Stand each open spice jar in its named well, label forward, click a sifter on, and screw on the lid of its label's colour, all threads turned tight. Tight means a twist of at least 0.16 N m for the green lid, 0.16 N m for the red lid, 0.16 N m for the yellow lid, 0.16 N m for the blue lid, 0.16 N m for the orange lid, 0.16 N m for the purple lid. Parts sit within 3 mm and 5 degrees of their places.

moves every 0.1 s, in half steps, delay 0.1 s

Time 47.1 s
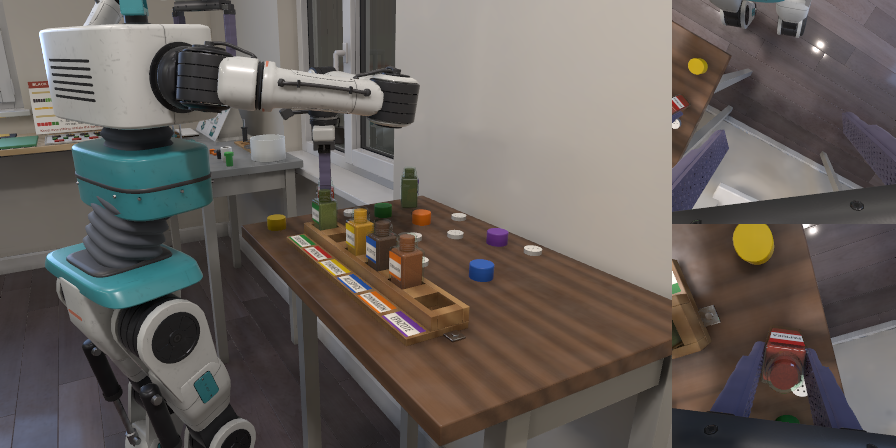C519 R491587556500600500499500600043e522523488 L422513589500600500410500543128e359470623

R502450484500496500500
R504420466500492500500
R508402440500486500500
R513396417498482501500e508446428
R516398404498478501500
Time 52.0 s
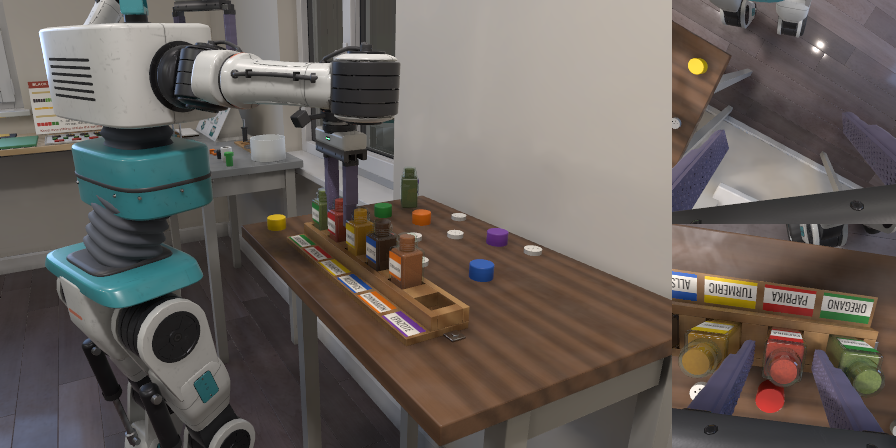C519 R499580502500600500458500591065e507512427 L422513589500600500410500543128e359469623

R504430507
R511444517500504500500
R527466545500510500500e537502550
R545488576500516500500e551504581
R557498599500522500500e551508600
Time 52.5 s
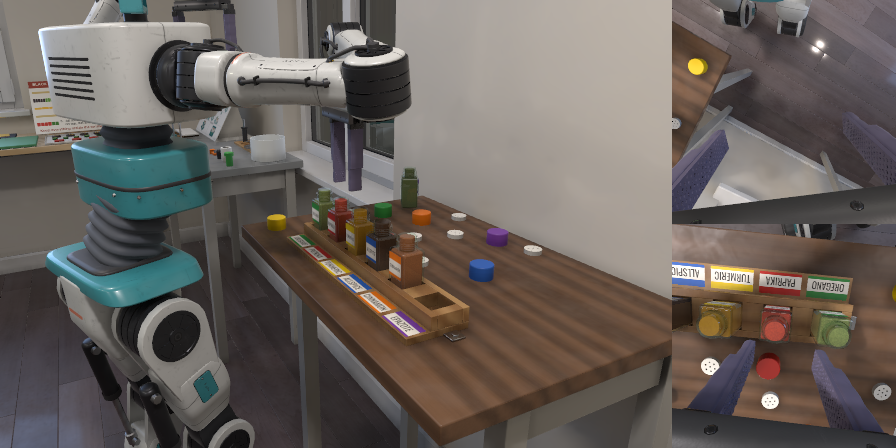C519 R504565510500600501463500593065e512511434 L422513589500600500410500543128e359469623

R564500609500526500500e545512609
R566500612500526500500e536506610
R566502615502526499500
R567500614501526497500
R567500614501526497500
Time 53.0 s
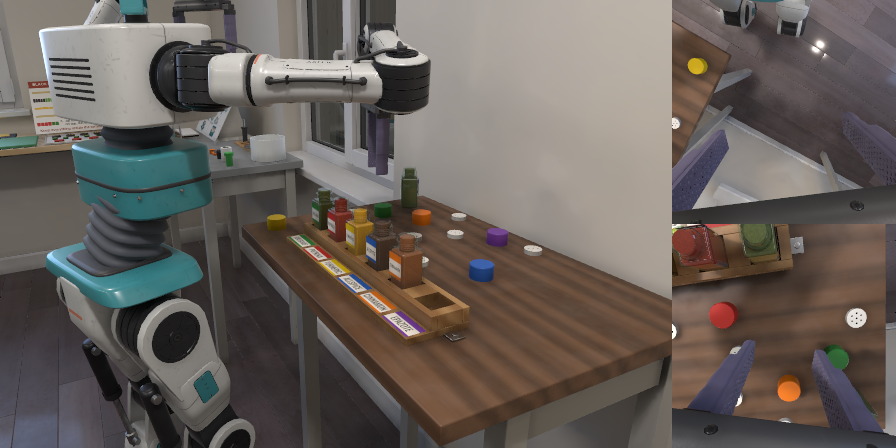C519 R521566540499600499486500599065e523513464 L422513589500600500410500543128e359469623

R567502614502526496500
R567504614503526498500
R563508604502524499500
R556512593501522497500
R539512563502514496500
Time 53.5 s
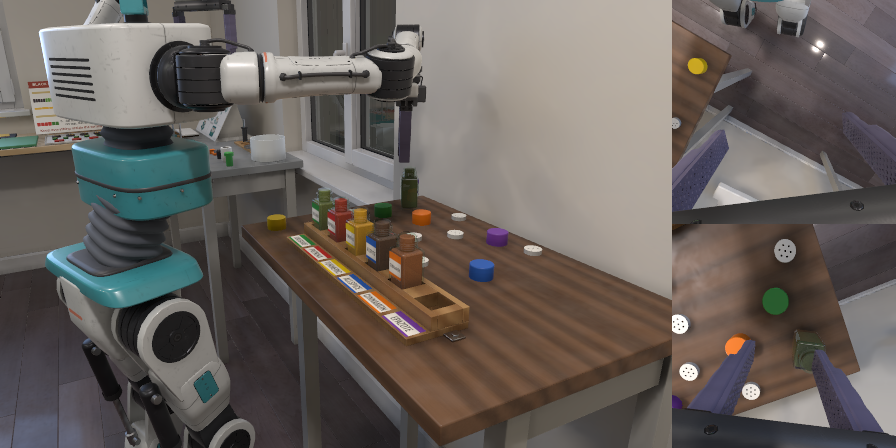C519 R539566570498600499510501599065e521512496 L422513589500600500410500543128e359469623

R521508532502508496500
R512504511
hold
hold
hold
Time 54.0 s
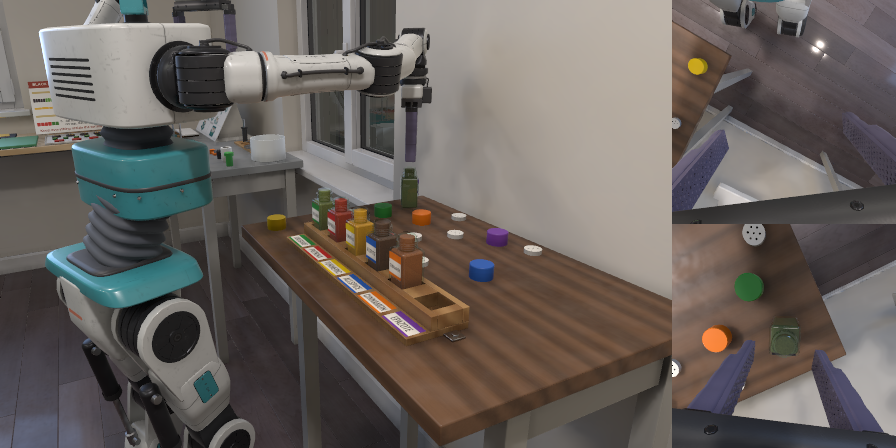C519 R543568577500600500516501599065e517511507 L422513589500600500410500543128e359469623

R500502500
R500508500500498500500
R501528502500494500500
R500550500500492500500
R498570501500490500500
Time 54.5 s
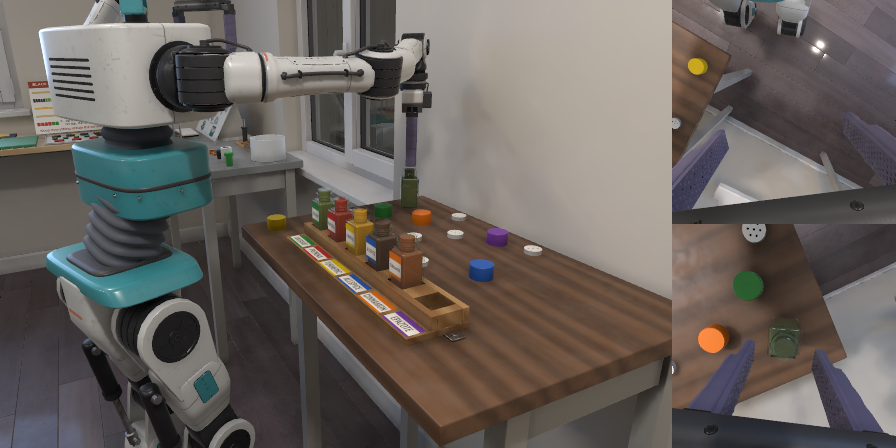C519 R543572577500600500513500599065e517513507 L422513589500600500410500543128e359469623

R498574501502490499500
R498556501
R500532500500498500471
R500514500
R500506500
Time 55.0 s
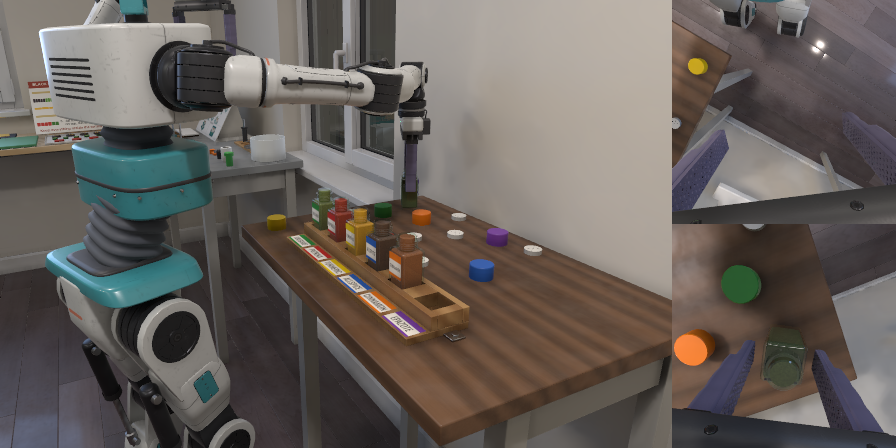C519 R543587577500600500507500600065e517520506 L422513589500600500410500543128e359469623

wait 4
R500500500500500500492
hold
hold
R501494497
R501486490500504500500
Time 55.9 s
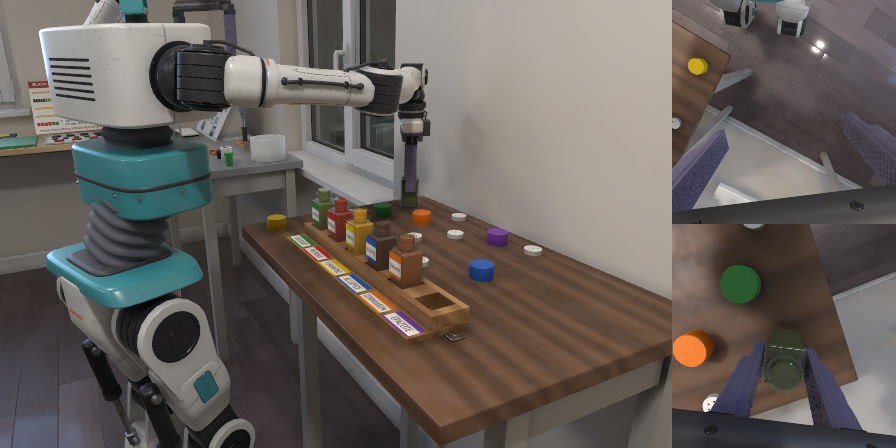C519 R543587577500600500507500600043e517520506 L422513589500600500410500543128e359469623

R498466463500520500500
R494448432500536500500
R493438402501550502500
R492432381499560503500
R491430372499566503500
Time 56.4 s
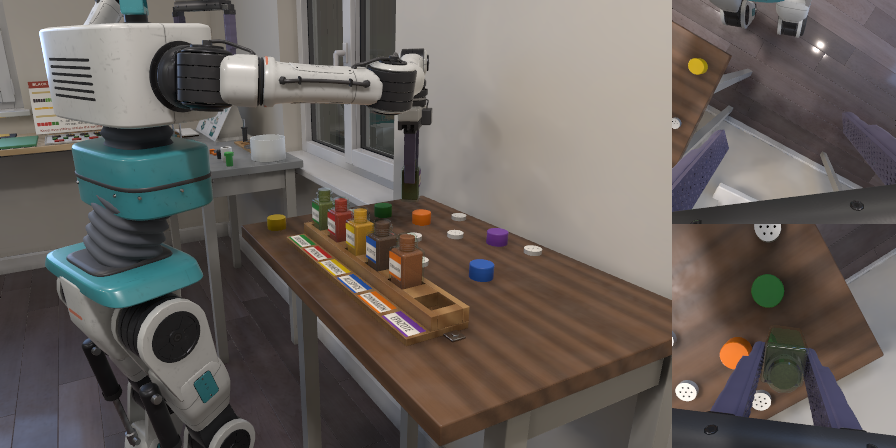C519 R542577563501600501532499595043e522517490 L422513589500600500410500543128e359469623

R491430372498568501500
R491432372498568501500
R491434372499566503500
R492442371499566503500
R491454370499568503500
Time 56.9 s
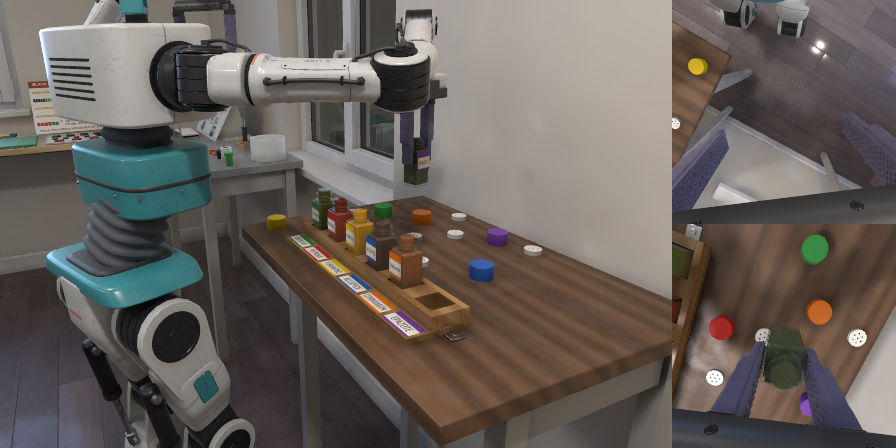C519 R540558528501600501582499557043e522512457 L422513589500600500410500543128e359469623

R491474372498568501500
R491488372498566501500
R491496372498566501500
R491498372499566503500
R491500372499566503500
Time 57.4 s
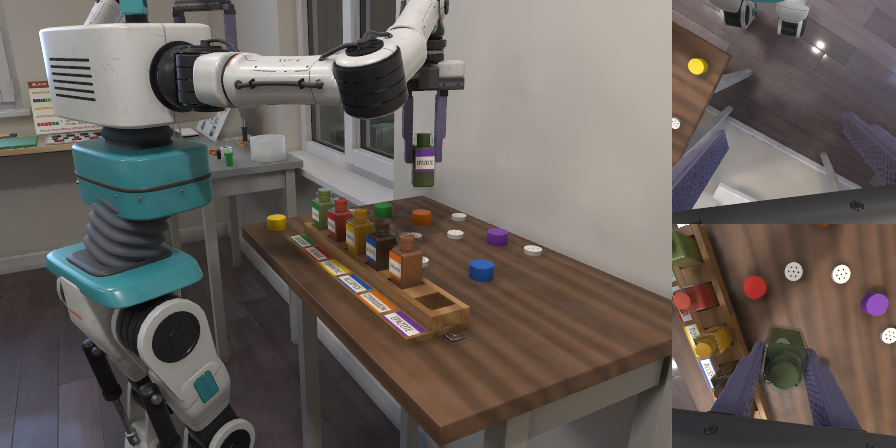C519 R537552492501600500600499497043e507510428 L422513589500600500410500543128e359469623

R492500374500566500500
R492500374500566500500
R492502374498566501500e402464442
R492508374498564501500e400450453
R492520378497562499500e414466468
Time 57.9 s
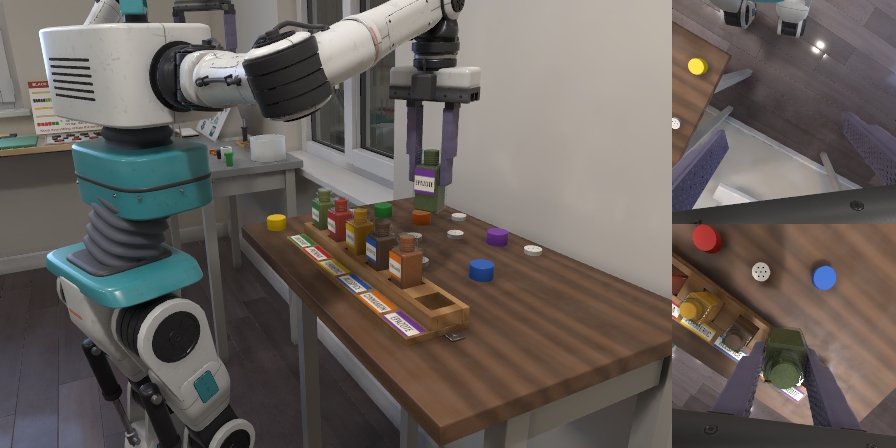C519 R535553457500600501578501437043e482505407 L422513589500600500410500543128e359469623

R494550399497554499500e433490477
R496580424500540500500e452500486
R498590456500522500500e473508491
R499582484499508498500
R501556497
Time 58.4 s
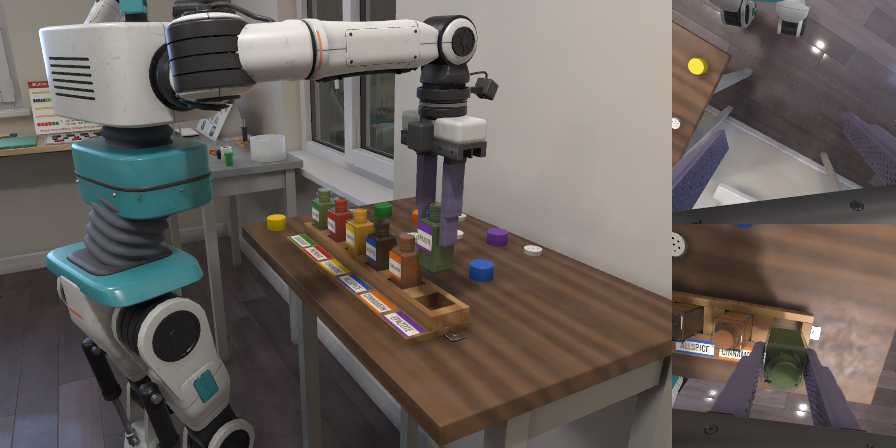C519 R533569432500600501544501410043e465502401 L422513589500600500410500543128e359469623

R500528500
R499510503
hold
hold
hold
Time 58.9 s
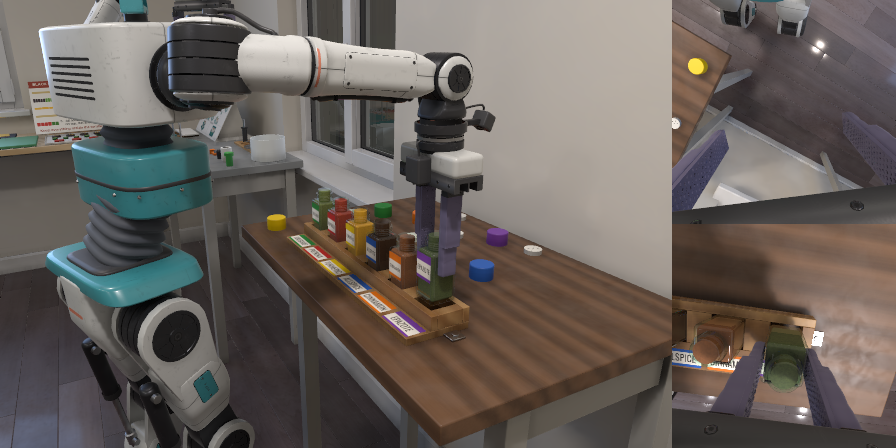C519 R533577432500600500543500410043e465502401 L422513589500600500410500543128e359469623

hold
hold
R503498501
hold
R500498500
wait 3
R497500499
R497502499500502500500
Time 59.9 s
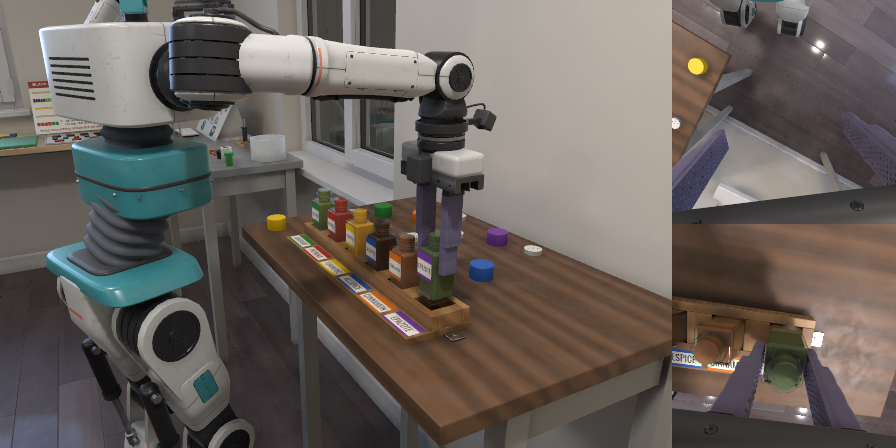C519 R533577432500600500543500410043e465502401 L422513589500600500410500543128e359469623

R497506499
R500508500
R500510500
R500510500
R500508500
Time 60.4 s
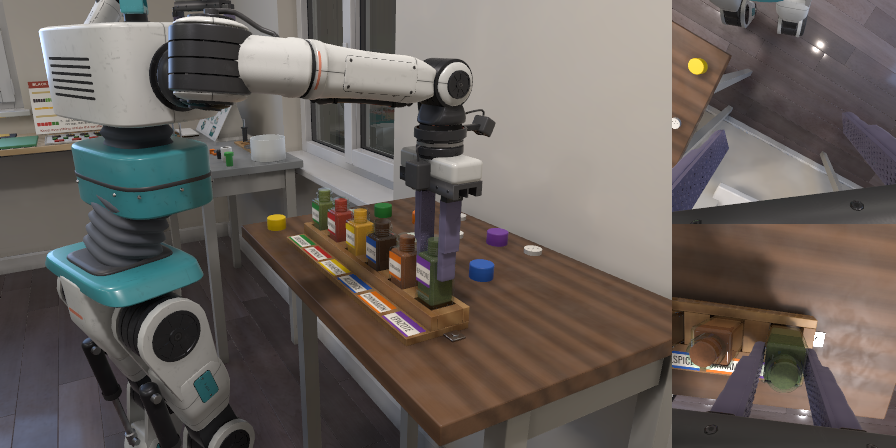C519 R533579432500600500542500409043e465502401 L422513589500600500410500543128e359469623

R500508500
R500508500
R500508500
R500510500
R500510500
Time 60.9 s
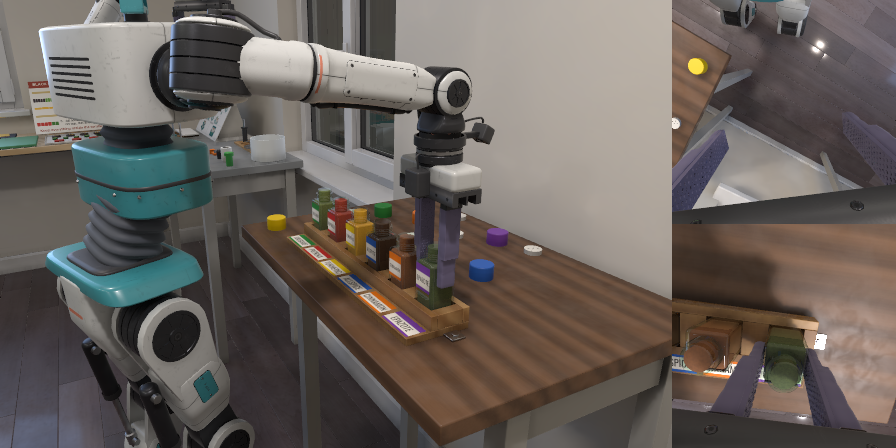C519 R533582432500600500542500409043e465502401 L422513589500600500410500543128e359469623

R500508500
R500508500
hold
hold
R500500500500500500522
hold
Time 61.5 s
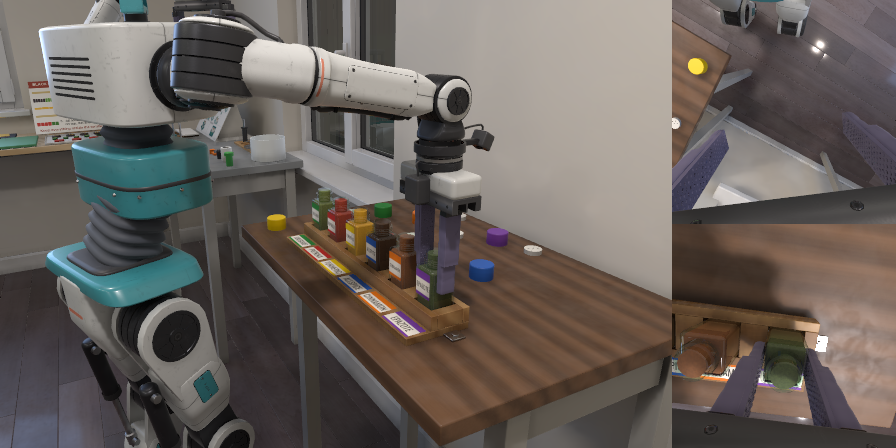C519 R533584432500600500542500409043e466502401 L422513589500600500410500543128e359469623

hold
hold
hold
hold
R500490500
R500478500e493506497
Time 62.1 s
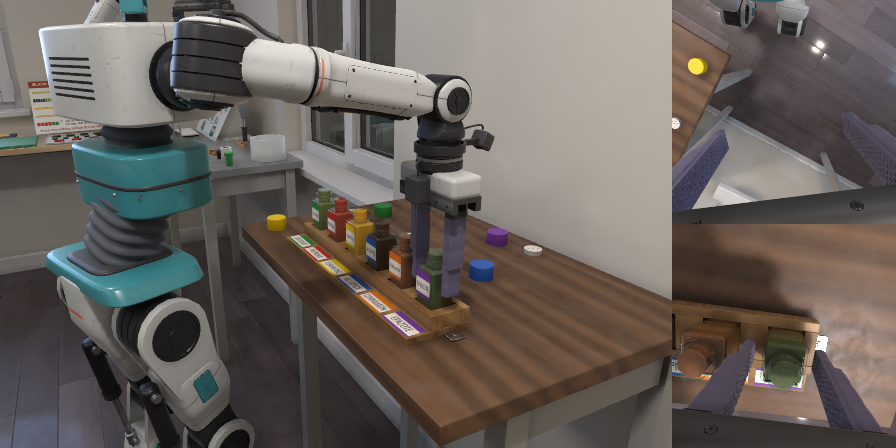C519 R533584432500600500542500409065e466502401 L422513589500600500410500543128e359469623

R500452500
R500430500500498500500
R503432505500494500500
R512446514500484500490
R533470536500458500500
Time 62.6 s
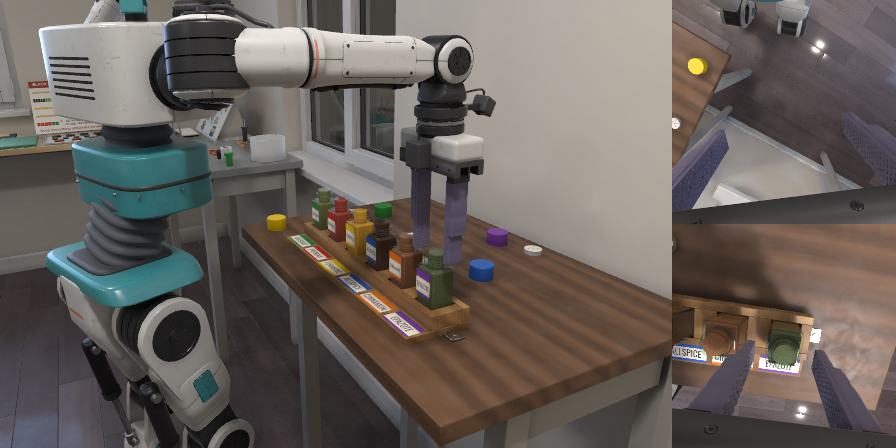C519 R533570433501600500544500410065e464501401 L422513589500600500410500543128e359469623

R554492558500430500500e575516523
R570504574498412501500e595520536
R576510584498400501500e600518547
R579518587500396500500e599520557
R579524587500396500500e591526562
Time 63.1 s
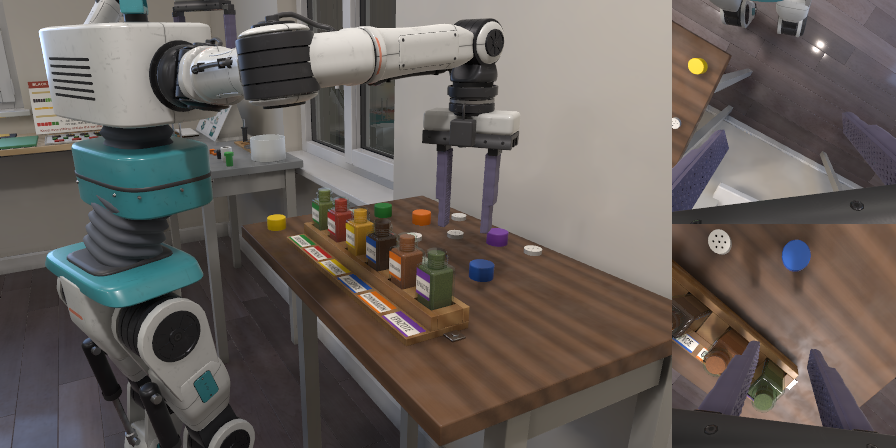C519 R548567449500600500591500459055e485504409 L422513589500600500410500543128e359469623

R580530586501396497500
R580534586501394497500
R580534586501394497500
R580534586499396498500
R582532585499396498500
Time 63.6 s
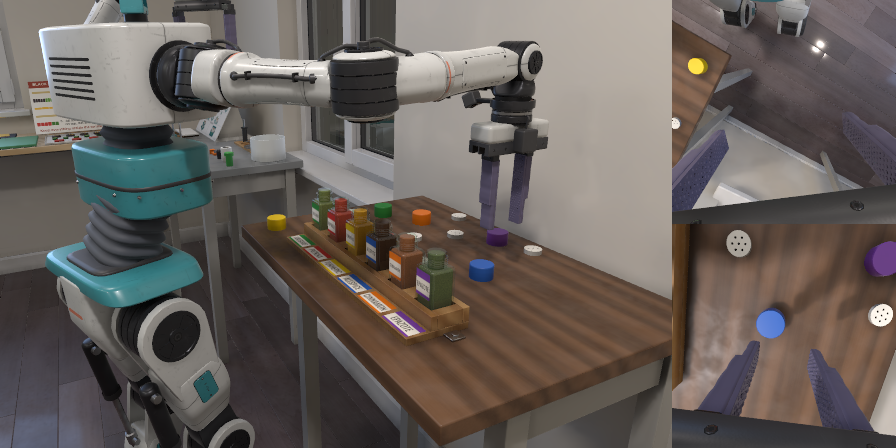C519 R570576473499600501583500555055e509512430 L422513589500600500410500543128e359469623

R581532583501398497500
R570528574501408497500e538508613
R562524562499422496500
R548516545501442494500
R529510526499464496500
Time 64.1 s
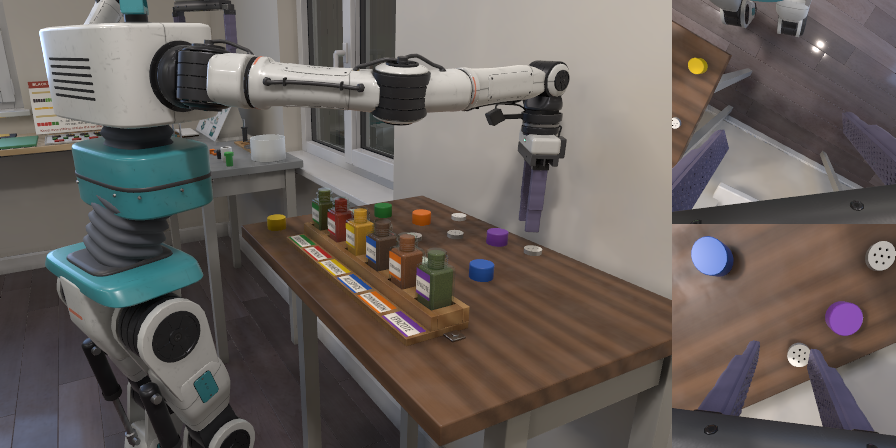C519 R590584495498600500508500600055e523517463 L422513589500600500410500543128e359469623

R515504509498484497500
R508500502499494498500
hold
R502500499
hold
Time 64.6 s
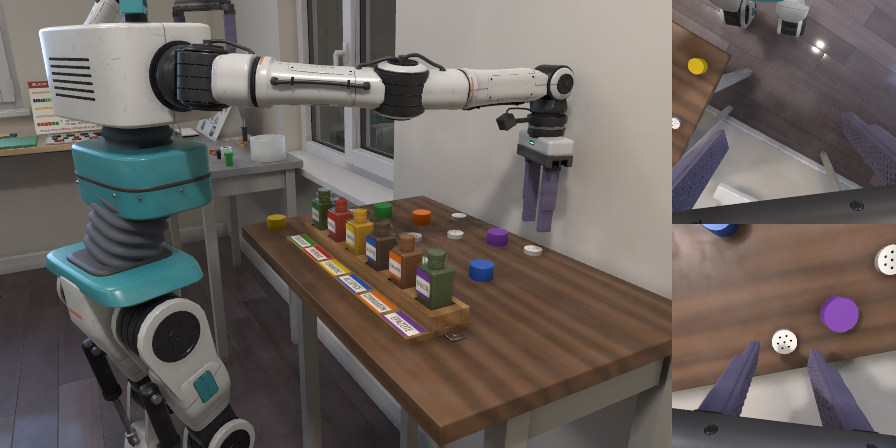C519 R594585499500600500490500600055e524517472 L422513589500600500410500543128e359469623

R500506500
R500514500
R501534502
R503558501
R503558501
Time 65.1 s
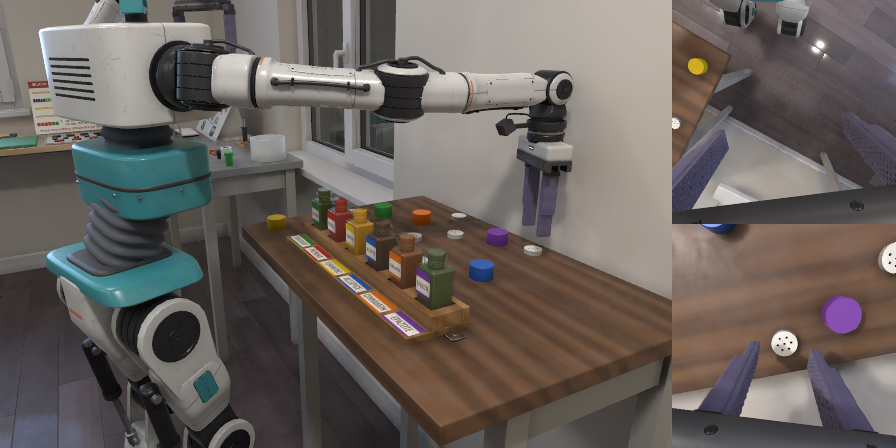C519 R594589499500600500491500600055e524519473 L422513589500600500410500543128e359469623

R500538500502500499469
R500520500
hold
R501504502
hold
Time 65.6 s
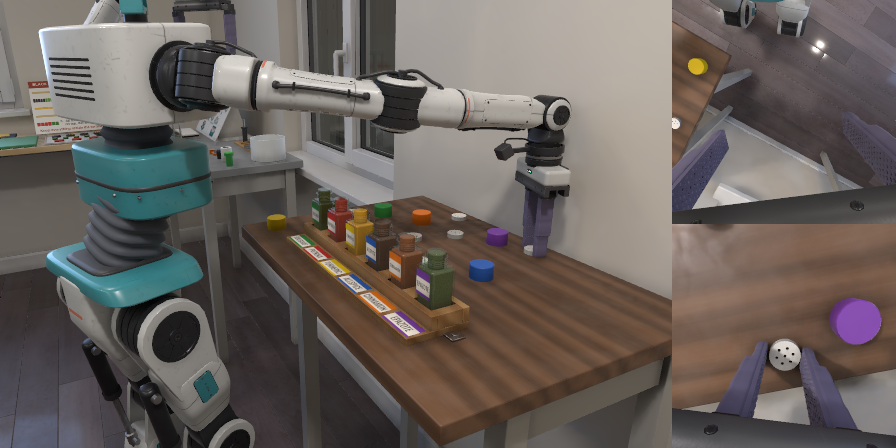C519 R594599499500600500491500600033e523523475 L422513589500600500410500543128e359469623

hold
R500500500
R497496499
R493490493
R480474477
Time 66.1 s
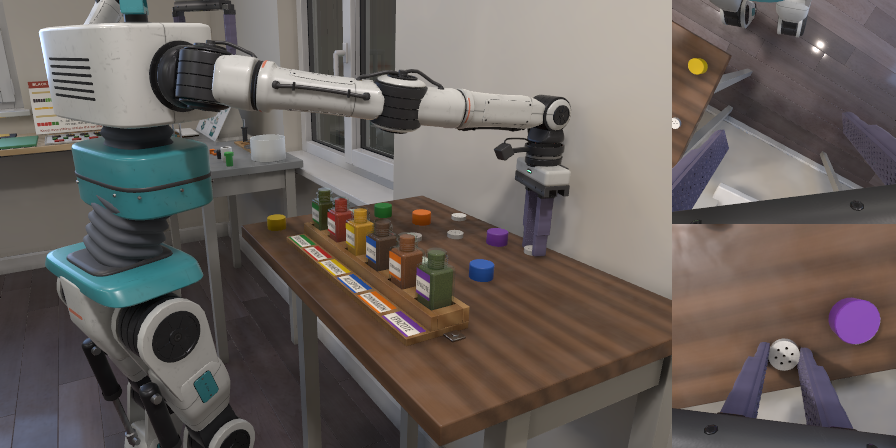C519 R594598499500600500490500600033e523522472 L422513589500600500410500543128e359469623

R465460461
R448448443
R433440427
R424436416
R418434411
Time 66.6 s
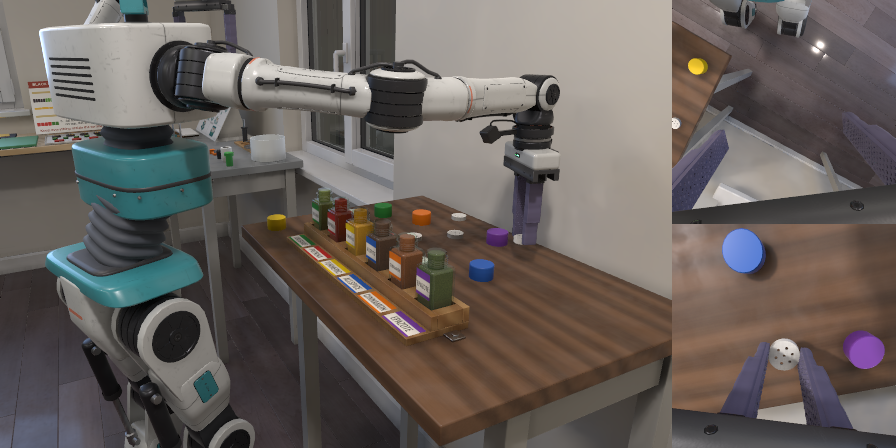C519 R583587486502600500490500600033e518518446 L422513589500600500410500543128e359469623

R416432409
R416434409
R416442409
R416456409
R416472409e408480433
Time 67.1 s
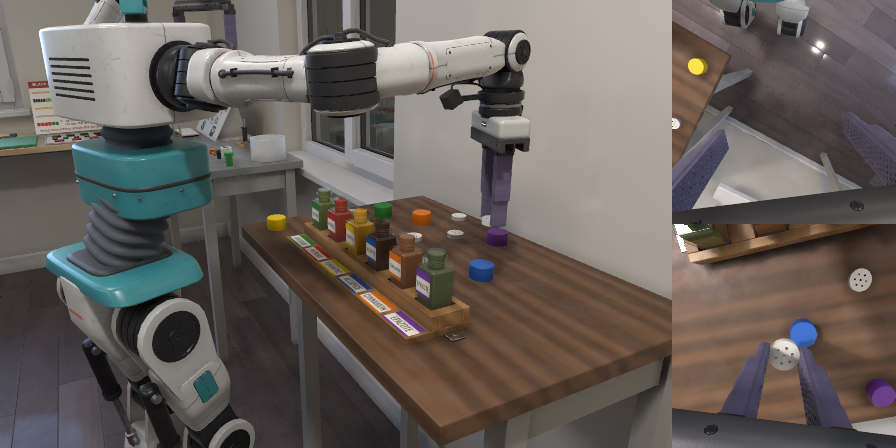C519 R560569461501600500491500600033e498507418 L422513589500600500410500543128e359469623

R419488409499500503500
R421498413
R426502420
R445508438
R469516463e458504487
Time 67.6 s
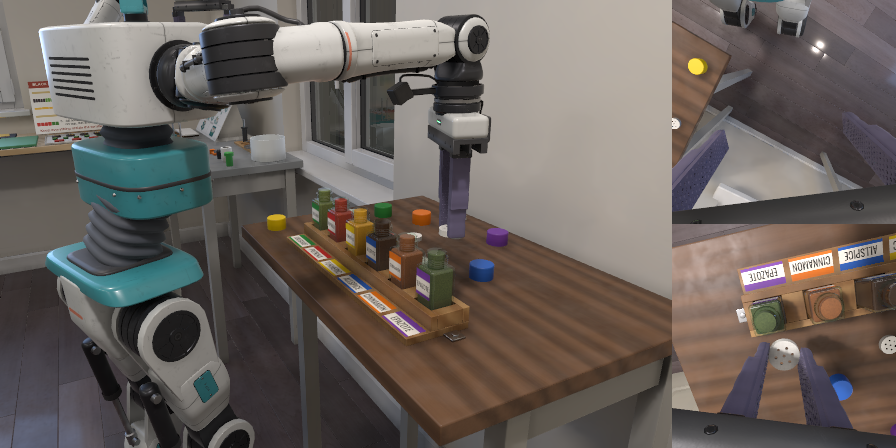C519 R538566437501600500490500600033e471502402 L422513589500600500410500543128e359469623

R487516484
R497508495
hold
hold
hold
R500502500
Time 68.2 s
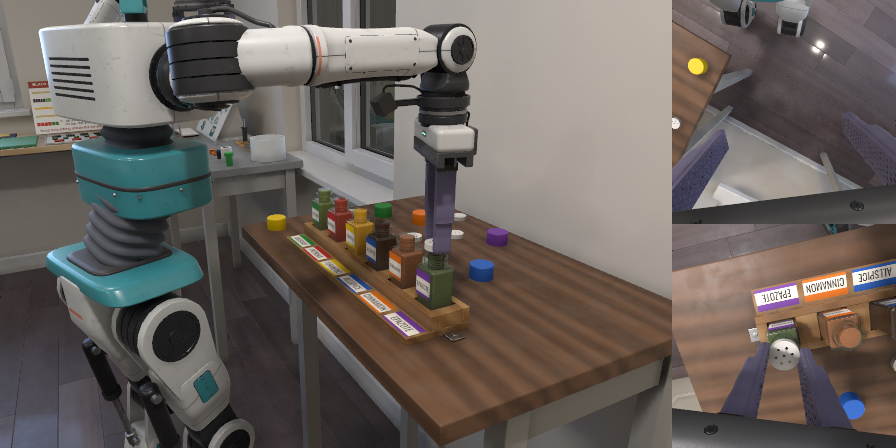C519 R533569432500600500491500600033e465502401 L422513589500600500410500543128e359469623

R500504500
R500506500
R500508500
R500508500
R500508500
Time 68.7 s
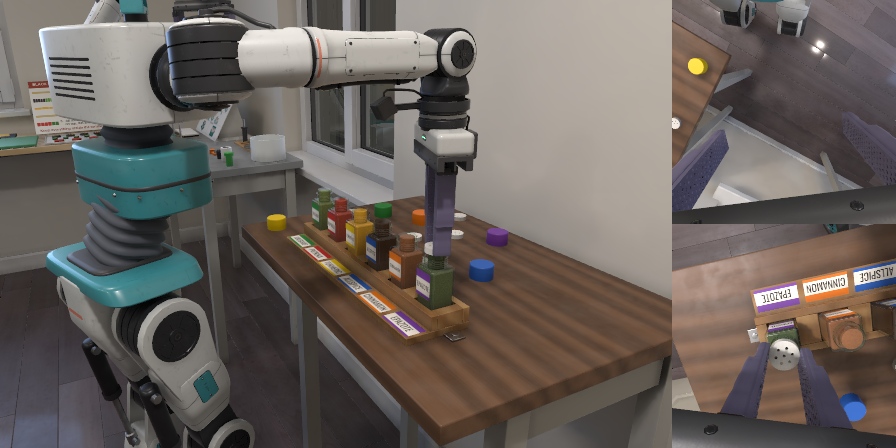C519 R533570432500600500491500600033e465502401 L422513589500600500410500543128e359469623

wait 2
R500500500
hold
R500502500
R500512500
R500522500
R500530500
R500538500
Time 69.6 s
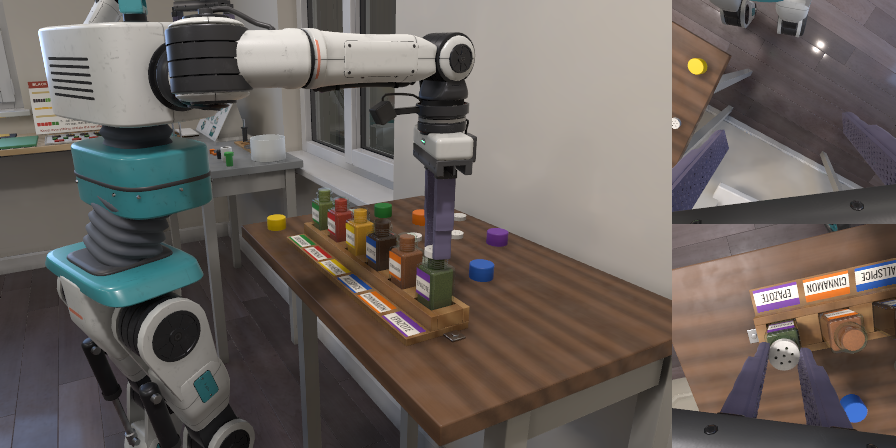C519 R533571432501600500491500600033e465502401 L421513589500600500410500543128e359469623

R500540500
hold
hold
hold
R500524500
